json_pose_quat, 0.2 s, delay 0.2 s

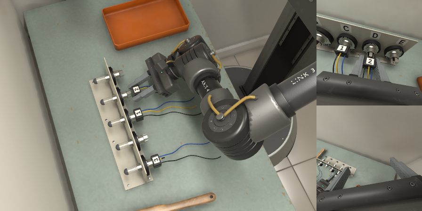R 610 -273 352, 60 32 -73, 50 -86 3, 110. L 506 7 52, 83 -4 -55, -5 -100 0, 29. Camera 663 456 1016, -19 -36 -91, -92 40 3
{"right": {"position": [0.610, -0.273, 0.352], "rotation": [0.082, -0.897, -0.248, -0.357], "gripper": 0.110}, "left": {"position": [0.506, 0.007, 0.052], "rotation": [0.013, 0.880, -0.023, 0.474], "gripper": 0.029}}

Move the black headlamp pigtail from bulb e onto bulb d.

{"left": {"position": [0.512, 0.006, 0.052], "gripper": 0.000}}
